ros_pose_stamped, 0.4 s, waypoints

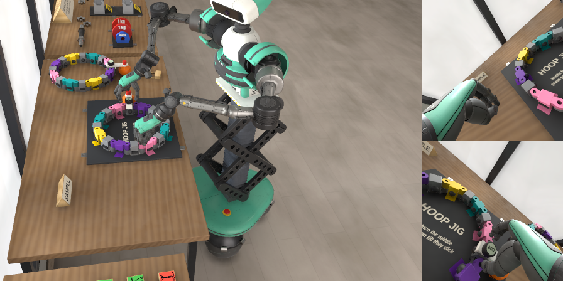R 497 -176 89, -1 0 -100, 97 -26 -1, 54, tips 15 12 124, 24 81 125, 6 82 125, -10 40 66, -21 39 60. L 563 218 151, 1 1 -100, -95 32 0, 0, tips 16 -45 122, 24 -53 126, 5 -49 125, -10 -41 60, -22 -40 55. Base. Camera 1001 1449 1187, -40 -68 -62, -89 45 8
right_pose: {position: {x: 0.4971, y: -0.1764, z: 0.0891}, orientation: {x: -0.794, y: -0.608, z: 0.005, w: 0.004}}
right_gripper: {position: 0.0539}
right_thumb: {thumb_x: 0.0147, thumb_y: 0.0125, thumb_z: 0.1245}
right_index: {index_x: 0.0239, index_y: 0.0812, index_z: 0.1253}
right_middle: {middle_x: 0.0059, middle_y: 0.0816, middle_z: 0.1250}
right_ring: {ring_x: -0.0098, ring_y: 0.0400, ring_z: 0.0662}
right_little: {little_x: -0.0213, little_y: 0.0390, little_z: 0.0597}
left_pose: {position: {x: 0.5630, y: 0.2182, z: 0.1507}, orientation: {x: -0.581, y: 0.814, z: 0.001, w: 0.005}}
left_gripper: {position: 0.0000}
left_thumb: {thumb_x: 0.0159, thumb_y: -0.0448, thumb_z: 0.1218}
left_index: {index_x: 0.0237, index_y: -0.0533, index_z: 0.1256}
left_middle: {middle_x: 0.0047, middle_y: -0.0487, middle_z: 0.1246}
left_ring: {ring_x: -0.0100, ring_y: -0.0410, ring_z: 0.0604}
left_little: {little_x: -0.0216, little_y: -0.0404, little_z: 0.0546}
base: {forward: 0.0000, left: 0.0000, turn_left: 0.000}

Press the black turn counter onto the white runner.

right_pose: {position: {x: 0.4974, y: -0.1764, z: 0.0848}, orientation: {x: -0.794, y: -0.608, z: 0.002, w: 0.009}}
right_gripper: {position: 0.0503}
right_thumb: {thumb_x: 0.0147, thumb_y: 0.0155, thumb_z: 0.1245}
right_index: {index_x: 0.0239, index_y: 0.0782, index_z: 0.1253}
right_middle: {middle_x: 0.0059, middle_y: 0.0796, middle_z: 0.1250}
right_little: {little_x: -0.0211, little_y: 0.0390, little_z: 0.0598}
left_pose: {position: {x: 0.5625, y: 0.2184, z: 0.1504}, orientation: {x: -0.581, y: 0.814, z: 0.001, w: 0.005}}
left_gripper: {position: 0.0003}
left_thumb: {thumb_x: 0.0149, thumb_y: -0.0454, thumb_z: 0.1216}
left_index: {index_x: 0.0233, index_y: -0.0522, index_z: 0.1247}
left_middle: {middle_x: 0.0044, middle_y: -0.0493, middle_z: 0.1254}
left_ring: {ring_x: -0.0101, ring_y: -0.0410, ring_z: 0.0604}
left_little: {little_x: -0.0215, little_y: -0.0406, little_z: 0.0544}
base: {forward: -0.0001, left: 0.0005, turn_left: 0.000}
